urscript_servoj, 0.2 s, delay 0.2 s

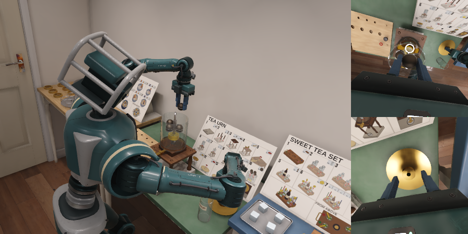R joints 81 35 -99 81 84 -74 35, 524 -193 56, 1 0 -100, 21 -98 0, 60. L joints 119 32 -93 88 -66 103 71, 459 139 386, 0 1 -100, 21 -98 -1, 37. Torso joints 356. Base. Camera -192 -808 907, 49 74 -45, 85 -52 7
servoj([1.4074, 0.6099, -1.7277, 1.4084, 1.4672, -1.2992, 0.6156]) # right
rq_move(116) # right
servoj([2.0689, 0.5587, -1.6271, 1.5421, -1.1513, 1.7924, 1.2315]) # left
rq_move(170) # left
set_torso([0.356])
set_base([0.000, 0.000, 0.0000])

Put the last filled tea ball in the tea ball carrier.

servoj([2.0429, 0.5691, -1.6342, 1.5765, -1.1718, 1.7549, 1.2464]) # left
rq_move(176) # left
